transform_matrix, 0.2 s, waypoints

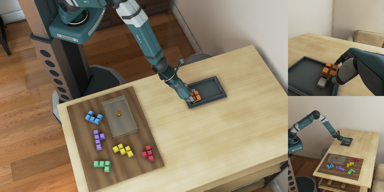R 711 -154 45, 45 34 -82, 60 -80 0, 24, tips 15 19 125, 15 73 126, 6 43 69. Base. Camera 788 -967 1372, -19 48 -86, 94 34 -2
matrix: 0.659 0.600 0.453 0.711 0.496 -0.800 0.338 -0.154 0.565 0.002 -0.825 0.045; gripper: 0.024; thumb: 0.015 0.019 0.125; index: 0.015 0.073 0.126; middle: 0.006 0.043 0.069
base: 0.000 0.000 0.000

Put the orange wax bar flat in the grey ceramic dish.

matrix: 0.658 0.603 0.450 0.711 0.501 -0.797 0.337 -0.154 0.562 0.003 -0.827 0.040; gripper: 0.009; thumb: 0.015 0.024 0.124; index: 0.015 0.068 0.125
base: 0.001 0.000 -0.001
